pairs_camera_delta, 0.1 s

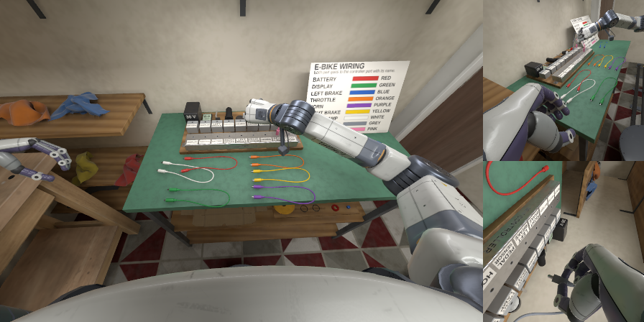R 56 -178 619, 7 -37 93, -100 -6 5, 1, tips 18 35 106, 19 56 108, 6 45 63, -11 43 56, -22 42 51. L -495 28 429, 50 69 52, -61 71 -36, 24, tips 15 -28 124, 21 -66 125, 4 -66 125, -12 -67 122, -27 -69 109. Base. Camera 539, 0 -61 -79

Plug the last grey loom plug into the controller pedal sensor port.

R: position x=-3 y=+23 z=+44 rotation rx=+4.0 ry=+0.3 rz=+0.4 grip=-1 thumb thumb_x=+3 thumb_y=+19 thumb_z=-11 index index_x=+4 index_y=-18 index_z=-12 middle middle_x=+0 middle_y=-1 middle_z=+0 ring ring_x=+0 ring_y=+0 ring_z=+0 little little_x=+0 little_y=+0 little_z=+0 | L: position x=+0 y=+0 z=+0 grip=-1 thumb thumb_x=+0 thumb_y=+0 thumb_z=+0 index index_x=+0 index_y=+0 index_z=-1 middle middle_x=+0 middle_y=+1 middle_z=+0 ring ring_x=+0 ring_y=+0 ring_z=+0 little little_x=+0 little_y=+0 little_z=+0 | base forward=+0 left=+0 turn_left=+0.0
